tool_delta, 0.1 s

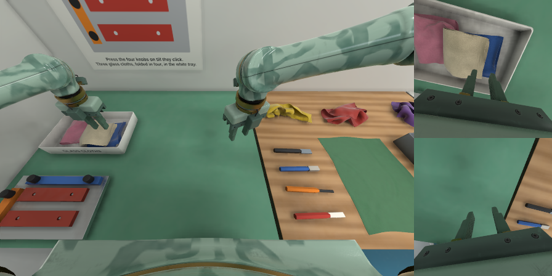R 102 358 266, -1 100 0, 91 1 42, 40. L -404 400 337, -4 100 0, 100 4 0, 28. Base. Head 0 55. Camera 1288, 0 82 57, 100 0 0

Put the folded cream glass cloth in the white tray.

R500500500 L499496472499500500500 B500500500 E499500
